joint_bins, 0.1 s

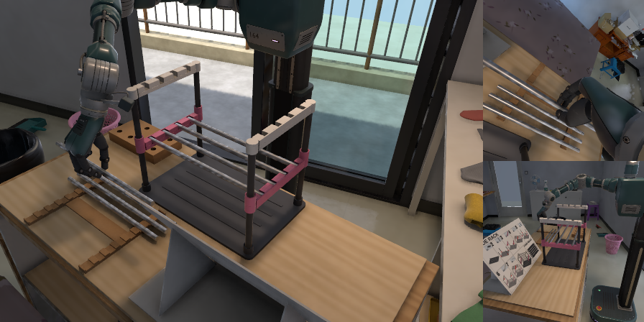R joints 97 23 -115 73 81 -55 57, 665 -61 947, -22 0 -98, 98 -1 -22, 10, tips 15 34 124, 23 59 125, 7 59 126, -10 41 61, -22 40 55. Torso joints 737. Base. Camera 1080 688 1536, -65 -50 -58, -62 78 2

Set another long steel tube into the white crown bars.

135 128 130 133 133 121 130 0 128 128 128 128 128 128 128 128 128 128 128 128 128 128 128 128 128 128 128
